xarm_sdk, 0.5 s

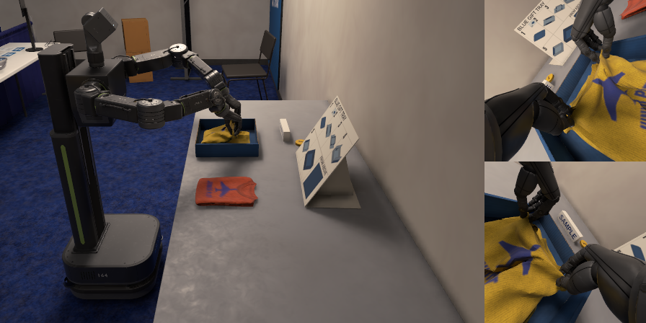R 624 -99 84, 3 0 -100, 89 45 3, 1, tips 14 34 104, 19 48 106, 4 46 106, -11 38 102, -23 41 92. L 623 42 84, 3 -1 -100, -90 43 -3, 0, tips 12 -31 104, 19 -43 106, 4 -43 106, -11 -38 102, -23 -40 92. Base. Camera 634 -1758 808, 2 89 -46, 100 -2 1
right.set_servo_cartesian([624.0, -99.1, 84.2, 178.4, 0.6, 116.6])
right.set_gripper_position(6)
right.move_thumb(13.8, 33.8, 104.1)
right.move_index(18.6, 48.1, 106.5)
right.move_middle(3.9, 45.9, 106.0)
right.move_ring(-10.6, 38.4, 102.0)
right.move_little(-22.9, 40.7, 92.2)
left.set_servo_cartesian([622.9, 42.0, 84.3, -178.3, 0.2, -115.4])
left.set_gripper_position(0)
left.move_thumb(12.0, -31.3, 104.2)
left.move_index(18.7, -42.8, 105.8)
left.move_middle(4.1, -42.8, 106.5)
left.move_ring(-10.8, -38.3, 102.4)
left.move_little(-22.8, -40.0, 91.9)
base.move(0.0, 0.0, 0.0)

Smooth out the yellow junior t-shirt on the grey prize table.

right.set_servo_cartesian([595.7, -99.7, 145.5, 174.9, 0.4, 119.6])
right.set_gripper_position(0)
right.move_thumb(18.0, 69.6, 81.8)
right.move_index(15.9, 23.8, 94.1)
right.move_middle(3.9, 33.9, 98.8)
right.move_ring(-10.5, 39.3, 102.0)
right.move_little(-23.0, 40.6, 92.2)
left.set_servo_cartesian([595.3, 41.4, 145.5, -175.1, 0.0, -118.5])
left.move_thumb(18.0, -68.1, 81.7)
left.move_index(14.2, -18.1, 92.2)
left.move_middle(4.2, -29.5, 98.6)
left.move_ring(-10.8, -38.2, 102.3)
left.move_little(-22.8, -40.5, 91.9)
base.move(0.0, 0.1, 0.0)
